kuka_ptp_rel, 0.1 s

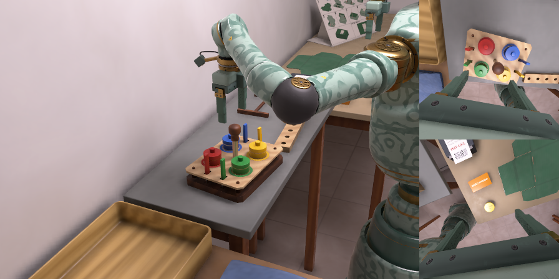R joints 148 79 -125 117 146 -122 70, 383 -401 224, 0 0 -100, 14 -99 0, 110. L joints 105 88 -81 115 145 -131 85, 371 444 209, 0 0 -100, 15 -99 0, 88. Torso joints 312. Base. Camera -338 1256 705, 62 -63 -47, -73 -68 -5

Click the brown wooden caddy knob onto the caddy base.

R: PTP_REL {A1 -0.05, A2 -0.02, A3 0.00, A4 -0.07, A5 -0.04, A6 0.04, A7 -0.08}
L: PTP_REL {A1 0.23, A2 2.54, A3 1.02, A4 -0.68, A5 2.04, A6 -2.73, A7 -0.92}
L: GRIP(109.7)
